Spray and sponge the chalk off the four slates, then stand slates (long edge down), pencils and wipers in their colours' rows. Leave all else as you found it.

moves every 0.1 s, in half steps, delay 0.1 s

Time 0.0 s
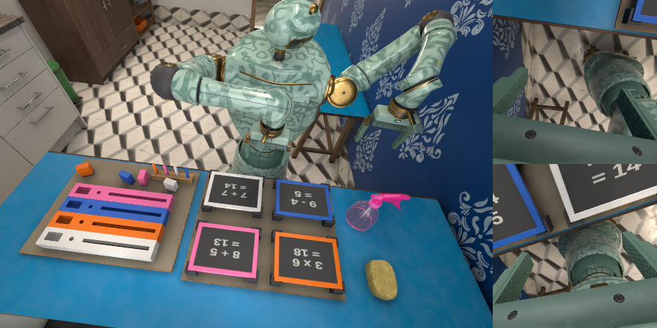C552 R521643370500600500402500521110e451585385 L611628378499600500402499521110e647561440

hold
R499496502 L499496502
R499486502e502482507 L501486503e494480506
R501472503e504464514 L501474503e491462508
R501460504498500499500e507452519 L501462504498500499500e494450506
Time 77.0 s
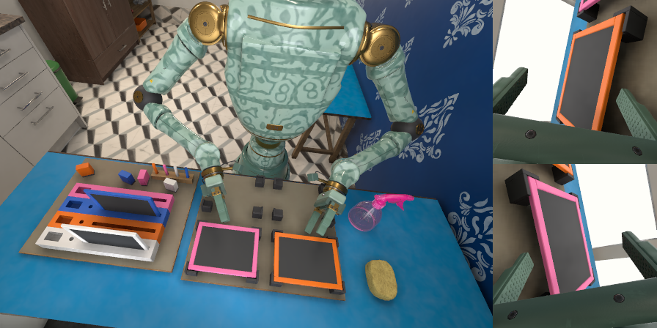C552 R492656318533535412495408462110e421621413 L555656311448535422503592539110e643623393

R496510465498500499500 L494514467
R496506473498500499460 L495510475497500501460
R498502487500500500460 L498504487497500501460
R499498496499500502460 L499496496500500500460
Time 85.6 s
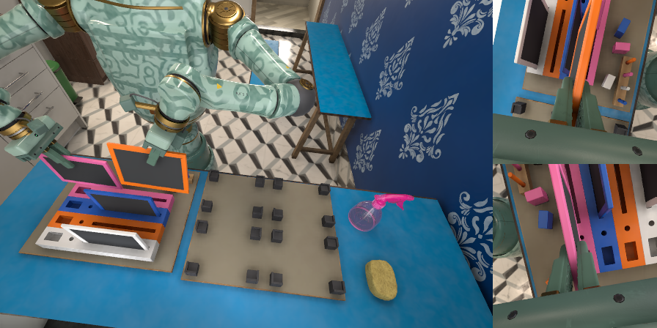C552 R384631348538593496490500401008e309587397 L442610337453587488511520597008e532583370

L422520443501500498500
L428540450505500497500
L438560457512498495500
L448574466514498494500
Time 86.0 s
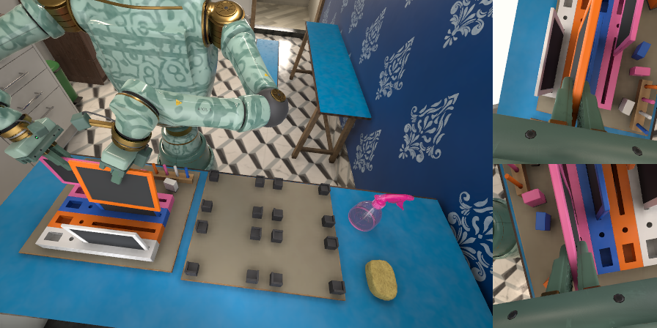C552 R384631347538593496490500401008e309588397 L424615323454588489512518598008e510586360

L459586476517498493500
L473586487519498493500
L485570493516498495500
L494550498512500495500
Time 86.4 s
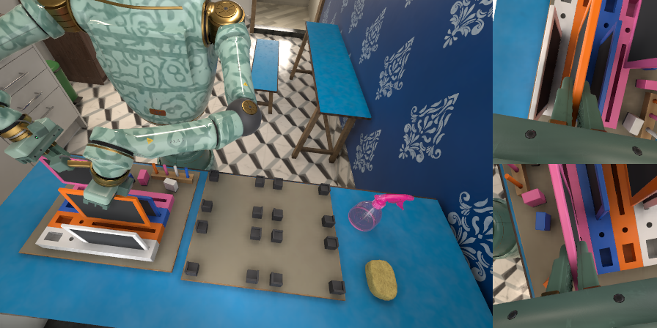C552 R384631347538592496490500401008e309588397 L416631318458591500511506599008e499591359

L497524501
hold
L501500503
hold
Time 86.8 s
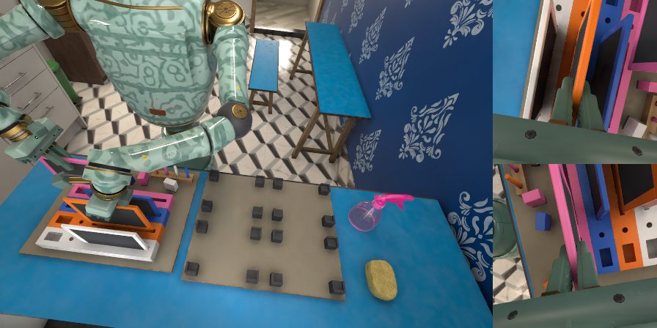C552 R384631347538592496490500401008e309588397 L415638318460592504511500599008e495593359

hold
hold
L502496501
hold
hold
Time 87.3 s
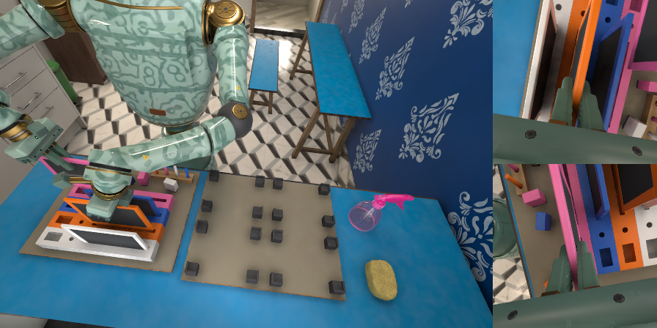C552 R384631347538592496490500401008e309588397 L415638318460592504511500599008e495593359

L500498500
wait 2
L499506502500498500500
L497514501
L497516503
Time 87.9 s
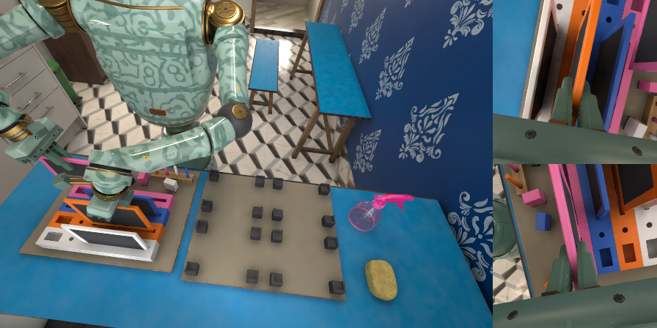C552 R384631347538592496490500401008e309588397 L415639318460592504510500599008e495593359

L499512502
L497508501
L495506503
L495506503
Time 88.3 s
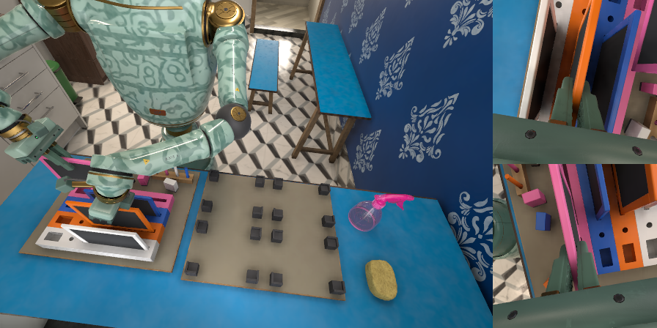C552 R384631347538592496490500401008e309588397 L414642318460592504510500599008e494595360

L499506502501500503500
L502506501500500506500
L504508501500500506500
L504508501500500506500
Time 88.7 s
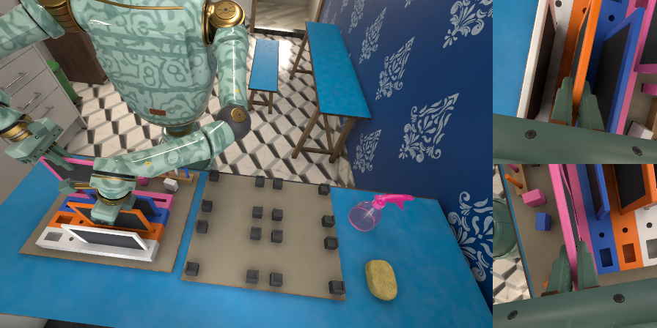C552 R384631347538592496490500401008e309588397 L415643318459591504510500599008e494596360

R499498502 L506510502501500504500
L504506501
hold
hold
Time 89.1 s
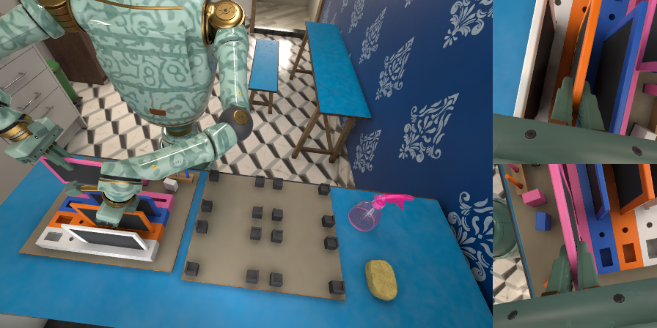C552 R384631347538592496490500401008e309588397 L415645318456590505510500599008e496598361

hold
L502506501
L502514501
L499516502
L499514502500500500524
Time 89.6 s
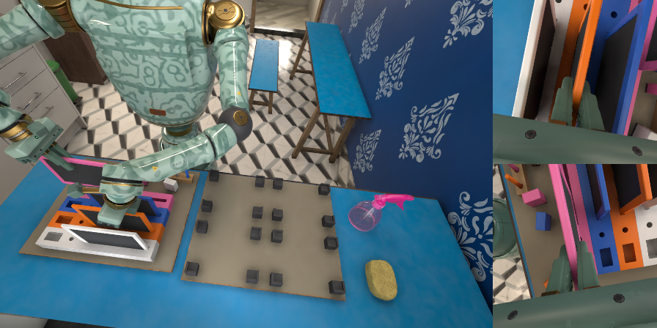C552 R384631347538592496490500401008e309588397 L416647318457590505510500599008e496599361

L499508502
hold
hold
R504498501 L502496501
R521502498 L511476499
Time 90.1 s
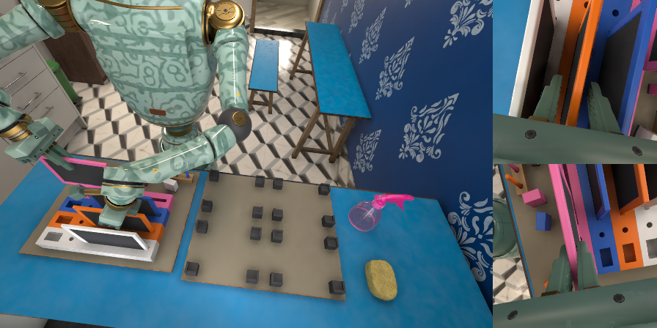C552 R384631347538592496490500401008e309588397 L415649318457590505510500599032e495600362

R545508496 L523452499
R573512490 L539428498
R594516488 L551414499
R600516488 L568424516
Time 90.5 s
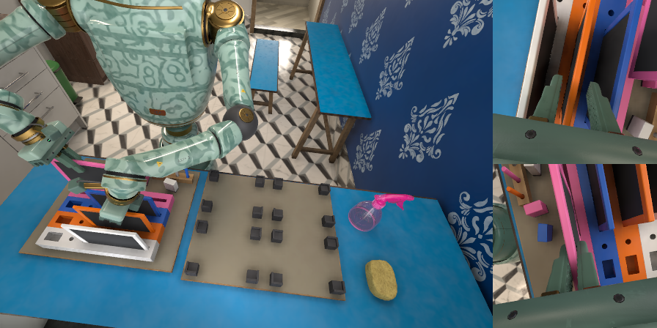C552 R393633346538592496490500401008e315590391 L420640318457590504510500599032e500595361

R595516491 L584442533
R576510493 L592460546501500498500
R554508494 L594472553
R528502497 L594480560
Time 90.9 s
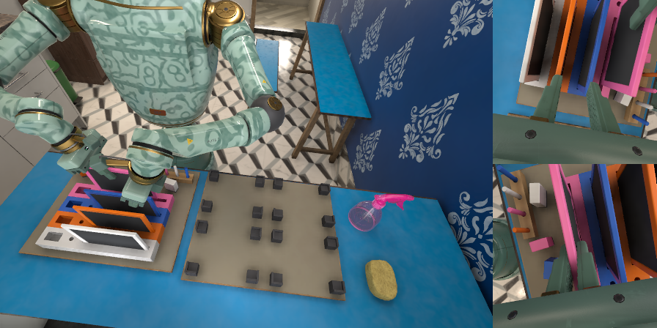C552 R414637344538592496490500401008e331593381 L439626325457590504510501600032e523589366

R510500501 L596486562
L596490562
R499498502 L593494563503500499540
L591496563503500499540
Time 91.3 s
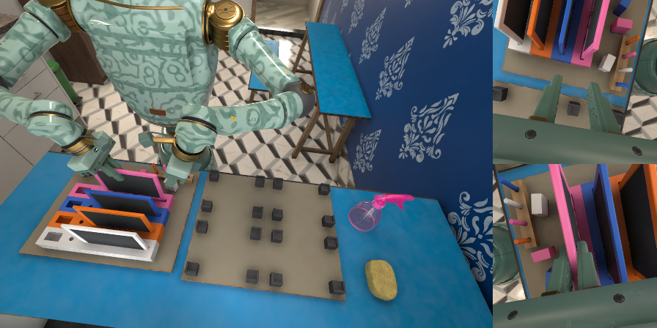C552 R416638344538592496489500401008e332593380 L457624336457590504510501600032e538586376

L588500560503502499540
R499498502499500502500 L569500547501502498540
L548502534
L524500518
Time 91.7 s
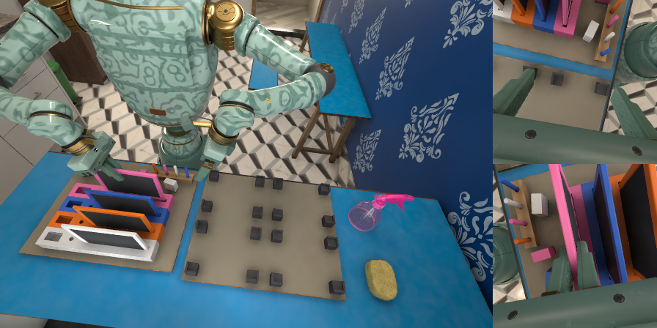C552 R416638344537593496489499401008e332593380 L475623349458591504510501599110e554581395

L508500507502500501500
hold
hold
R500504500501502498500
